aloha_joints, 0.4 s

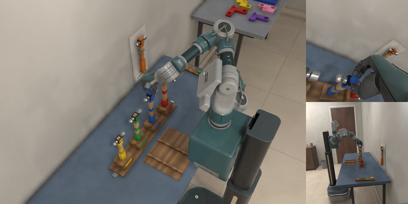R joints 123 54 -113 135 -113 83 -83, 458 -145 290, 5 -1 -100, 96 -26 5, 19, tips 14 30 124, 24 63 125, 6 65 125, -10 40 59, -21 40 53. Torso joints 616. Base. Camera -132 639 1304, 40 -54 -74, -83 -55 -4
[2.152, 0.942, -1.967, 2.353, -1.978, 1.447, -1.453, 0.19, 0.014, 0.030, 0.124, 0.024, 0.063, 0.125, 0.006, 0.065, 0.125, -0.010, 0.040, 0.059, -0.021, 0.040, 0.053, 0.616, 0.000, 0.000, 0.000]

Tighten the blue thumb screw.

[2.185, 0.592, -2.045, 2.116, -1.596, 1.789, -0.639, 0.04, 0.017, 0.043, 0.120, 0.023, 0.057, 0.123, 0.006, 0.057, 0.122, -0.010, 0.041, 0.057, -0.021, 0.041, 0.051, 0.616, 0.000, 0.000, 0.000]
